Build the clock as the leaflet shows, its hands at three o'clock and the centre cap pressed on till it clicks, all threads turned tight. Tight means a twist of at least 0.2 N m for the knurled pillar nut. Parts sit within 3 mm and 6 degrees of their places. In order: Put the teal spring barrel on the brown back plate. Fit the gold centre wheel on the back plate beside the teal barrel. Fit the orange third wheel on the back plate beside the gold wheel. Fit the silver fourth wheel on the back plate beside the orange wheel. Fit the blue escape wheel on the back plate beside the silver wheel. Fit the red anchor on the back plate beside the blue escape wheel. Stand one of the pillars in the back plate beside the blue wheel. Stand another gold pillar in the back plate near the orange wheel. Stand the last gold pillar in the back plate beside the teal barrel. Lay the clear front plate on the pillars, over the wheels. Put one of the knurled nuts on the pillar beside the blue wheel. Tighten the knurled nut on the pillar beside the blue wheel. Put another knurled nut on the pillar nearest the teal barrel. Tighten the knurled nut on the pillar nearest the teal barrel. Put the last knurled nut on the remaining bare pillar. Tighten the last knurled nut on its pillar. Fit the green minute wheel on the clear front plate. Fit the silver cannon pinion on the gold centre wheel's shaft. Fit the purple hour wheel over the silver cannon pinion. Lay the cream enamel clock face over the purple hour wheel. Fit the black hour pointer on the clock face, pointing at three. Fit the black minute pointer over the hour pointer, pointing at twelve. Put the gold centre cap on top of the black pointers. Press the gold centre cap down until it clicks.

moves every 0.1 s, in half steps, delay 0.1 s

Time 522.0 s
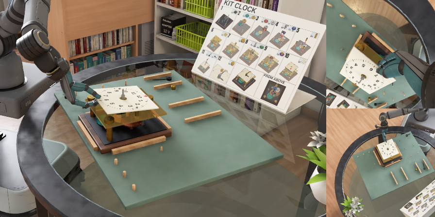C529 R455625500590531531471595488000t513543602i520553605m505554605e401571566

R500500500495500517500
R500502500
hold
hold
hold
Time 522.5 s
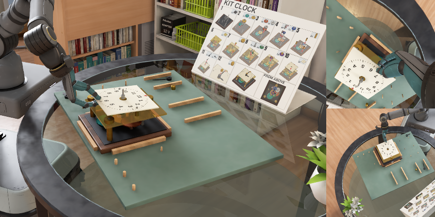C529 R455626500587539530464592486000t513543602i520554605m506554606e402572567

hold
hold
hold
Rt501505498i500496499m500497499
Rt500499500i500499500m500499500
Ri500501500m500501500
Rt500499500i500502500m500502500
Rt500498500i500503500m500503500
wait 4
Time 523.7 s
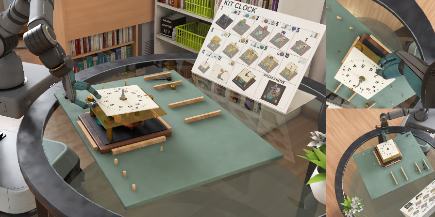C529 R455626500587539530464592485005t513540602i520558606m506558606e402572567

hold
R502500500499500504500
R502502500498500511500
R504502499495500519500
R504504501494500523500
R504504501492500526500
R504506501494500525500
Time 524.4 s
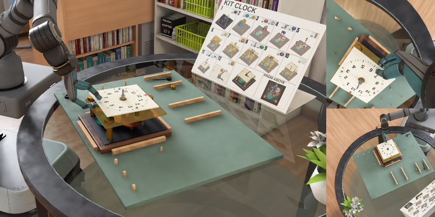C529 R455627500583548529455588483005t513540602i520558606m506558606e404573568

R504504501494500525500
R504504501494500523500
R504504501491500522500m500498500
R504506501491500522500m500497500
R500506500493500519500m500496500
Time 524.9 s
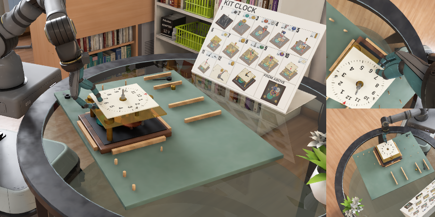C529 R456628500574562527442579479005t513540602i520558606m506557606e407576568

R493504497494500515500
R478502491498500511500
R463498486i500499500m500498499e500500500
R457480483499500504500t500501499i500498500
R461452486497500505500i500496500
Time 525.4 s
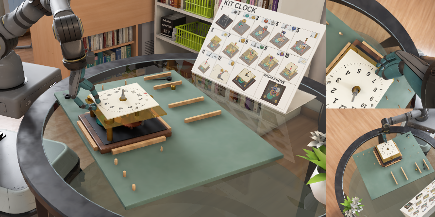C529 R452629498567570524434571476004t513539602i520557606m506553606e408577569

R472432490497500507500t500495501i500496500
R481428493497500509500t500490502
R487444496t500489502
R493466497499500504500t500491502
hold
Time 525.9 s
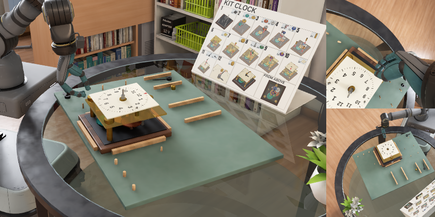C529 R447618497564574523431568475009t513532604i520553606m506553605e406575568

hold
hold
Rt500499500
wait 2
Rt500498500i500502500
Rt500491502i500511502m499494495
R500500500t500479502i498523502m499484480
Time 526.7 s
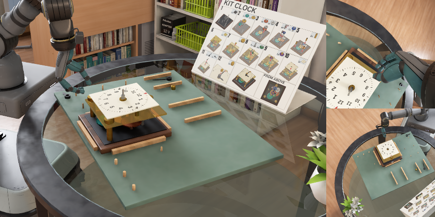C529 R447616497563574523430567475015t513525605i520554606m506553605e405575567

Rt500469499i497530499m499484466
Rt500471497i494525496m501492467
Ri495515496m501498480
Ri496507498m500499491
Rm500500495
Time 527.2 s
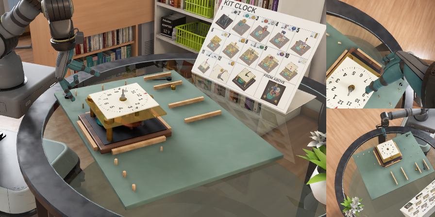C529 R447616497563574523430567475058t513491604i514588604m505536567e405575567

hold
R496504511499502504500t500508500i499495501
R488512528498502511500t500512497i499491498
R477524555495504521500t500515491i500488493
R467536581493506532500t500513487i500490489e510492594
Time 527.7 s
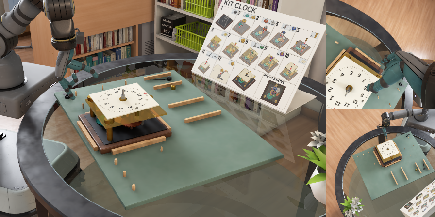C529 R445618500560577521427563475043t513502601i512577604m505537563e406574572

R460546598490508538500t500511490i500490488e509498612
R457550607489508542500t501511494i501490492
R454552611489508544500t501509497i501490496
R454552611489508544500t500503498i500498498m500500499
R454552611489510544500t500510497i501491497m500500498
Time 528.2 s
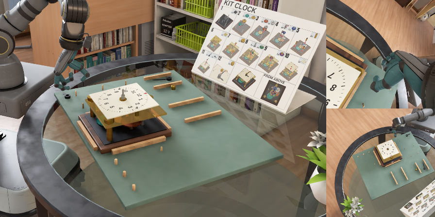C529 R436628519539591513412541476022t514516591i513564591m505537563e406573591

R454552611487510545500t500501500i500497500m500500499
R455552609487510545500i500498501m500500501
R455552607489508544500t500501500i500496500m500500501
R462550589492508538500t500499501i500501501
R472546563494506527500
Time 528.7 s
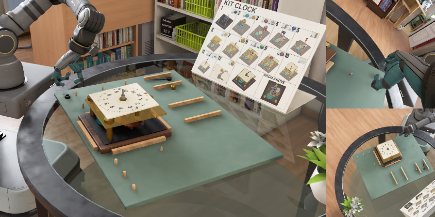C529 R425640544508600501402508480015t514520590i514558591m505537562e403583616

R484536537497504517500
R492522515i500501500
hold
hold
hold
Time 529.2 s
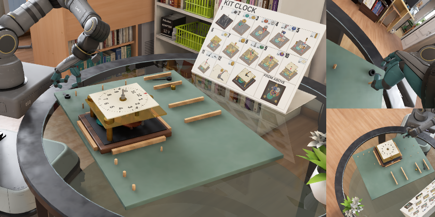C529 R422645548500600500402500481018t514518591i514561592m505537562e403586620

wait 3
R500496500500506500500
R500492500500514500500e509508494
R500488500500522500500
R502488498502526500500
R502498498502522502500
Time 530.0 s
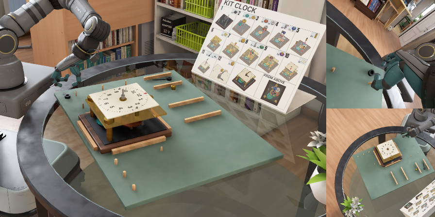C529 R422643549500600500401500489018t514518591i514561592m505537562e404587619

R500508498502516502500
R500512500
R500506500500504500500
hold
R500500498
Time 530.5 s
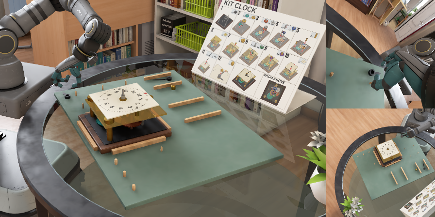C529 R423644549500600500400500499018t514518591i514561592m505537562e407588617

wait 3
R500476500
R500450500
R500420500
R500406498
R500396498
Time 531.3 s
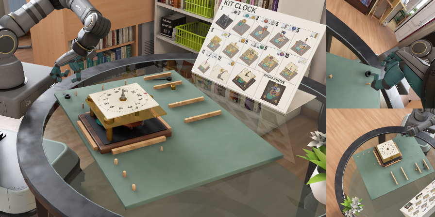C529 R423638549500600500400500499018t514518591i514561592m505537562e405585616

R500392498
R500392500
R500394498
R500410498
R500428498e473454472
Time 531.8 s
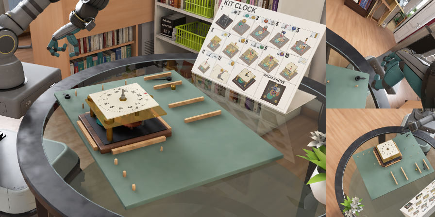C529 R423616549500600500400500499018t514518591i514561592m505537562e402579613

R500456500e471456474
hold
hold
hold
hold
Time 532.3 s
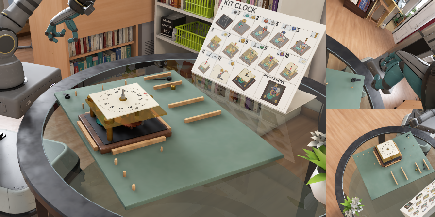C529 R422606549500600500400500499018t514518591i514561592m505537562e398572609

hold
hold
R502500498
hold
hold
R500500498
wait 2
R500500498
R496504490504498499500
R495510481508496501500
R488518465516494499500e500484465
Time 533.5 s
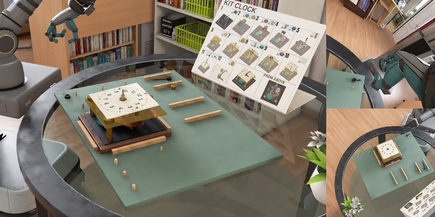C529 R423607548500600501400500499018t514518591i514561592m505537562e398572609

R482524450524490498500e500476449
R476530439532486495500e495470434
R468534430537482490500e489468423
R463536425540476485500e480464414
R462536427543470477500e466462408
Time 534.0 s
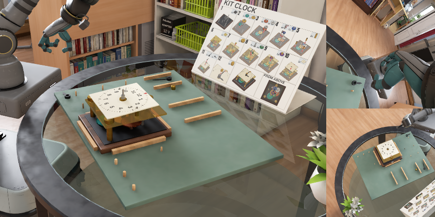C529 R418613538502598522401504490018t514518591i514561592m505537562e397566595

R477536447547458468500e453462413
R507534479552446459500e445466424
R539524518553432451500e443470440
R565510548552422445500e442474457
R579496560544410436500e442476469
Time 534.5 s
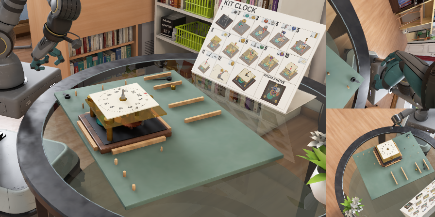C529 R418619533510581558415537463018t514518591i514561592m505537562e387559579

R587492546528392424500e441478477
R590492515504378416500e443480485
R591490485480372414500e444482491
R588480467460374419500e447486499
R585468462447380428500e450488504
